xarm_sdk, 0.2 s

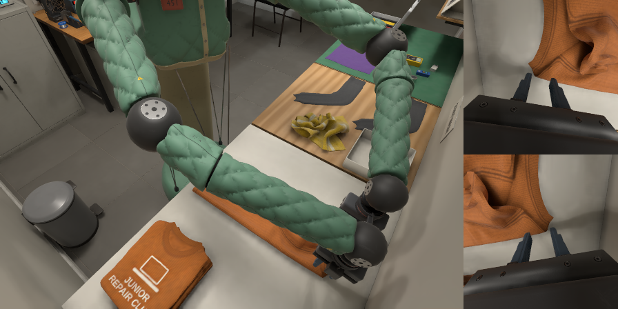R 947 114 848, -9 -6 -99, 85 51 -11, 38. L 872 243 850, -9 -5 -99, -85 -51 10, 36. Base. Camera 1057 -200 1586, -60 24 -77, 37 93 0
right.set_servo_cartesian([947.4, 113.8, 847.6, -173.8, 0.0, 120.9])
right.set_gripper_position(291)
left.set_servo_cartesian([872.1, 242.9, 849.8, 174.1, 0.1, -59.3])
left.set_gripper_position(282)
base.move(0.0, 0.0, 0.0)

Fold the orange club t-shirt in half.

right.set_servo_cartesian([949.3, 115.1, 833.4, -173.9, 0.1, 120.9])
left.set_servo_cartesian([872.3, 244.2, 834.9, 174.1, 0.1, -59.2])
base.move(0.1, 0.0, 0.0)
